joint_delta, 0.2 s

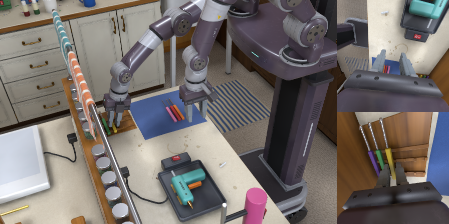R joints -12 96 -5 32 -5 41 -75, 670 -68 828, 27 0 -96, -96 -1 -27, 19. L joints -3 36 12 110 0 23 -86, 429 173 968, -1 0 -100, 100 2 -1, 40. Torso joints 797. Base. Camera 823 1033 1780, -25 -72 -64, -93 36 -4

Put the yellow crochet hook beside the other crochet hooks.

R495490508513493484505500 B500500500
